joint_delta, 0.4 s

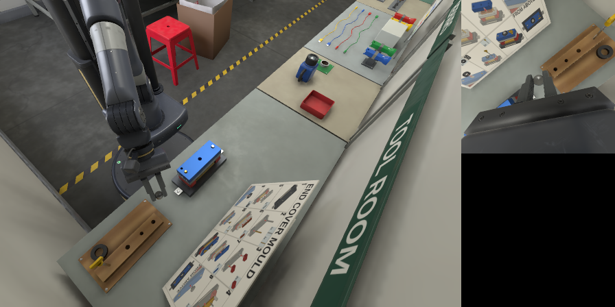R joints 33 11 102 9 32 -14, 459 -237 135, 53 -25 -81, -42 -91 1, 21. Torso joints 356. Base. Camera 711 -314 721, -26 46 -85, 78 62 9

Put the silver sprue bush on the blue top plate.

R380420577518508475479 B500500500
